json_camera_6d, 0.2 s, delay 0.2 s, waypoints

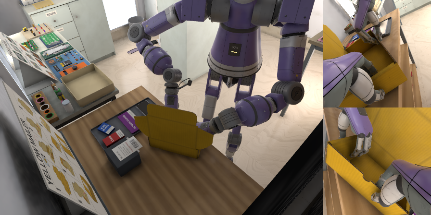R 62 62 1099, 8 69 72, -18 72 -67, 0, tips 15 39 124, 20 52 125, 5 51 124, -12 48 121. L 179 146 1027, 7 70 71, 93 21 -30, 26, tips 16 -30 123, 21 -71 125, 4 -72 125, -13 -72 121. Base. Camera 883, -8 -70 -71
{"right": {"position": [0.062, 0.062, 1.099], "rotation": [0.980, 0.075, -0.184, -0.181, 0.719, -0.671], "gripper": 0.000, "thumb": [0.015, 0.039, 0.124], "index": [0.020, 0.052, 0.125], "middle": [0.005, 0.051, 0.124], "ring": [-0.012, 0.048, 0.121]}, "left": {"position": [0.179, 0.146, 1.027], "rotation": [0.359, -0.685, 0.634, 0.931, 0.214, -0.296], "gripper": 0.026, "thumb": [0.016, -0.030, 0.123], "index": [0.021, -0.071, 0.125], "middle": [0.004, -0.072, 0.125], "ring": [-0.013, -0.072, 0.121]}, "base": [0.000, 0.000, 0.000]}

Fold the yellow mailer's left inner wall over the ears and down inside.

{"right": {"position": [0.062, 0.065, 1.105], "rotation": [0.979, 0.081, -0.185, -0.185, 0.727, -0.662], "gripper": 0.000, "thumb": [0.014, 0.063, 0.112], "index": [0.019, 0.031, 0.115], "middle": [0.004, 0.048, 0.123], "ring": [-0.012, 0.046, 0.120]}, "left": {"position": [0.182, 0.148, 1.024], "rotation": [0.359, -0.685, 0.634, 0.931, 0.214, -0.296], "gripper": 0.007, "thumb": [0.016, -0.039, 0.121], "index": [0.021, -0.064, 0.124], "middle": [0.004, -0.069, 0.124], "ring": [-0.013, -0.070, 0.121]}, "base": [0.000, 0.000, 0.000]}
